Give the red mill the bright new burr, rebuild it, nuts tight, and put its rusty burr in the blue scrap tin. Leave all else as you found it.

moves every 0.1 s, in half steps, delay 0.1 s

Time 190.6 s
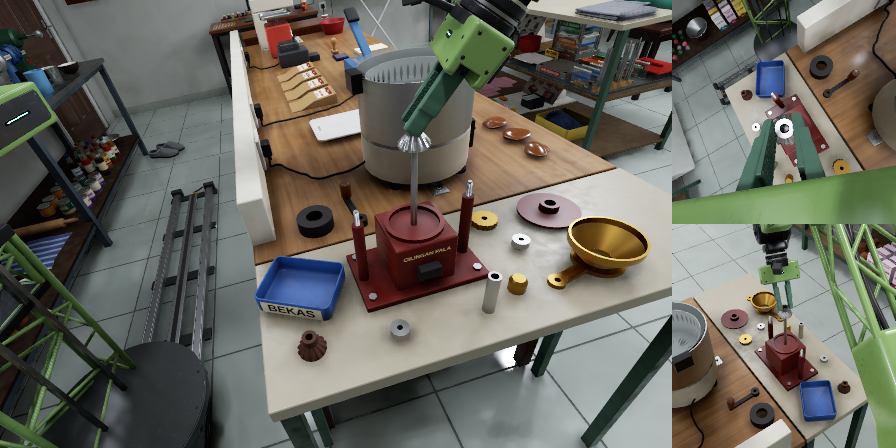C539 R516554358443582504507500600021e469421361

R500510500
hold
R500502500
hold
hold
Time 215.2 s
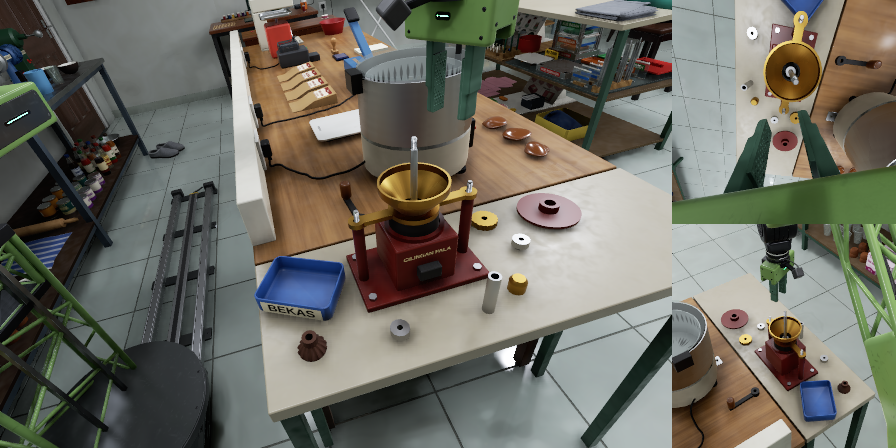C539 R536552360499600500433499574036e459406364

R590564516500460497500
R580576515500460497500
R568584512500460497500
R557596510501460499500
R547602508501458499500
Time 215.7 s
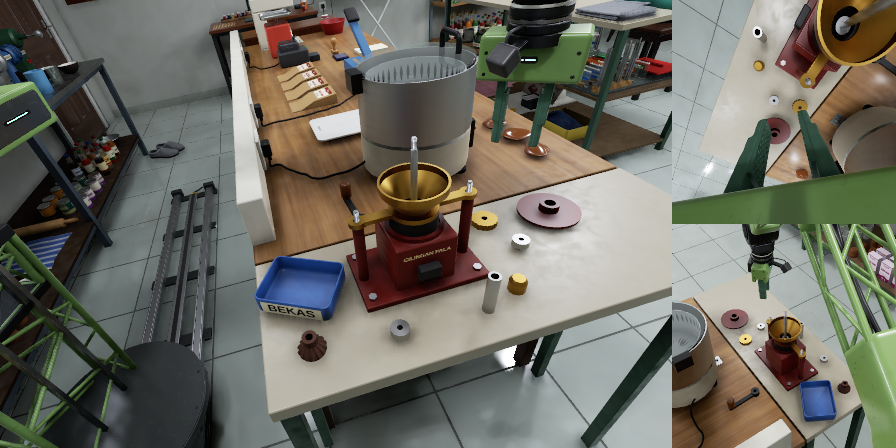C539 R558570364500600500410500544036e474431366

R538604506499458499500
R530606506499460499500
R521608504500466497500
R513606501501474499500
R506588500500484500500
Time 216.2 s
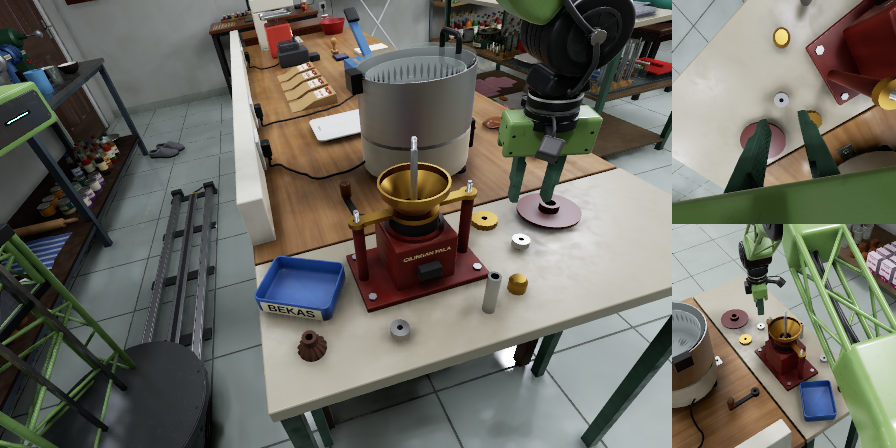C539 R566598365500600500400500510036e484456367

R503564500
R500534500500498497500
hold
hold
hold
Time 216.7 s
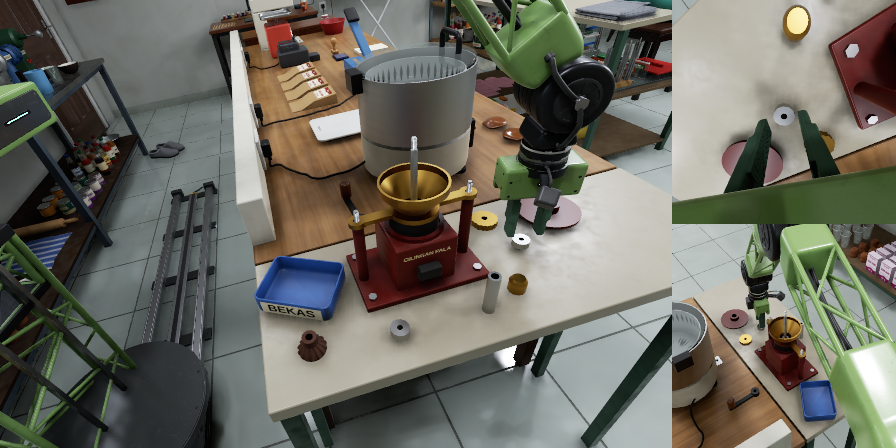C539 R567610365500600500400500505036e486463367

R500516500
R500530500
R500538500
R500530500
R497520500
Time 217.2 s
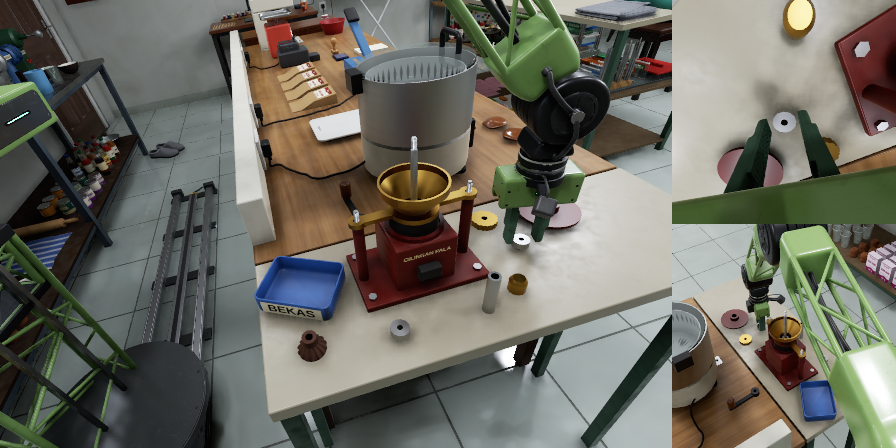C539 R567616365500600500400500505036e487469367

hold
hold
R501498499500500500485
hold
hold
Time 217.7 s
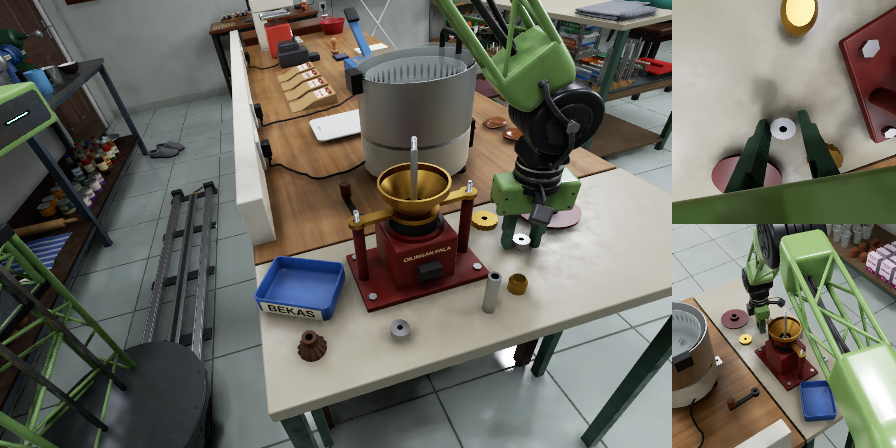C539 R566617365500600500400500505028e487469367

hold
hold
R500500500500500500492
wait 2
R500474500500494500500
R499446501500486500500
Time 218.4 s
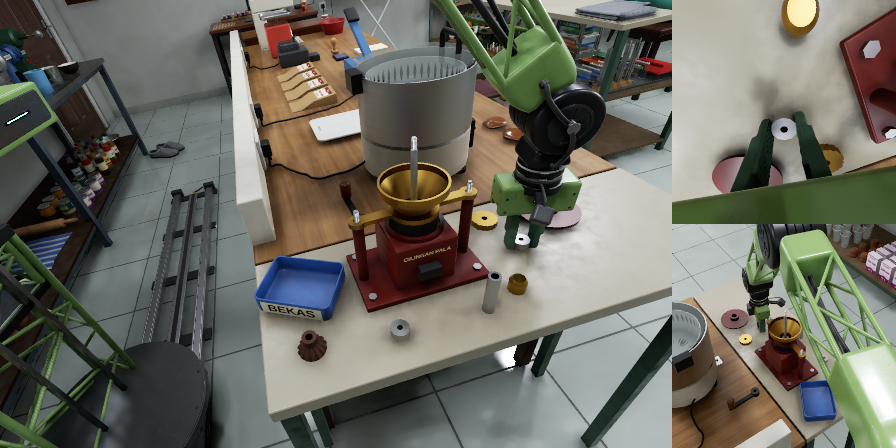C539 R566616365500600500400500503027e487468367

R496420502500464500500
R492414500500442503500
R486410498500430503500
R480412498500426500500
R472416498500426500500
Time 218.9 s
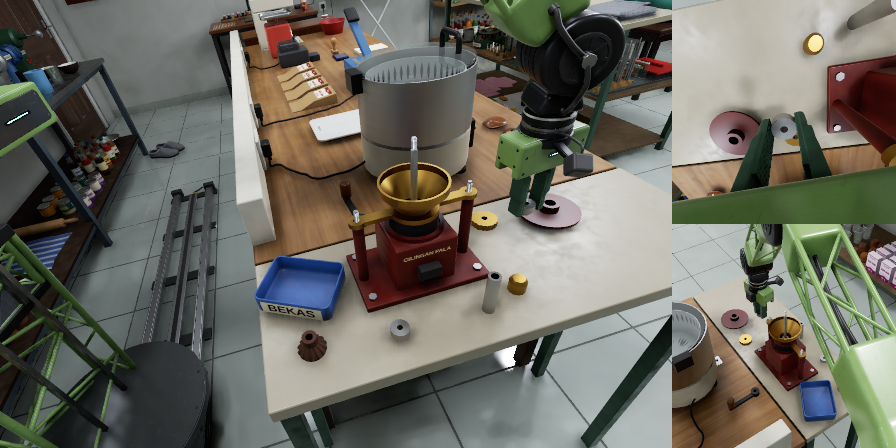C539 R563593365500600500411500454027e482448367

R463420498500426500500
R450428497500426500500
R439438495500428500500
R431456495500434503500
R426476494500444503500
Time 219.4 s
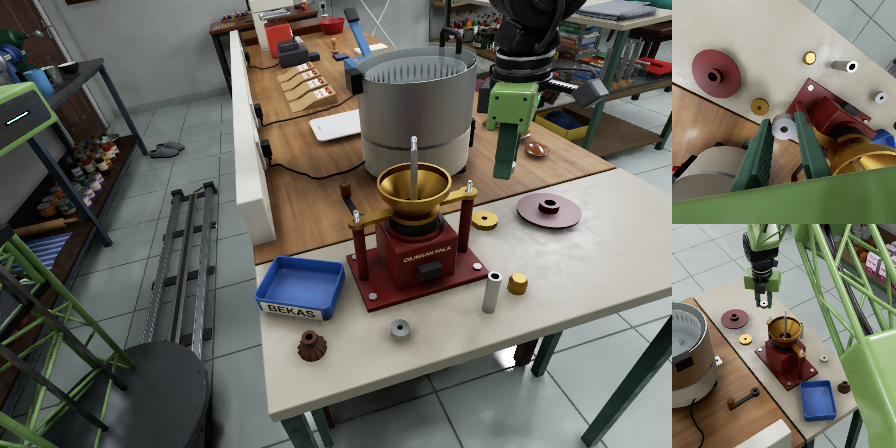C539 R549576364500600500459500409027e472427366

R443500496500464500500
R469514498500484500500
R489514500
hold
hold
